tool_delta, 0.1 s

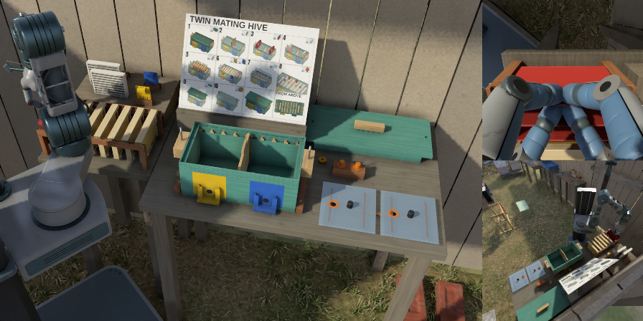R -594 1090 1331, 0 100 0, 83 0 56, 2, tips 0 -11 156, 11 0 156, 0 11 156, -11 0 157. Base. Camera 1223, 1 70 71, 100 -2 0

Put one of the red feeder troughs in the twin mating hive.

R500500491500500500498t500526482i465500471m500463470r539500468 B500500500
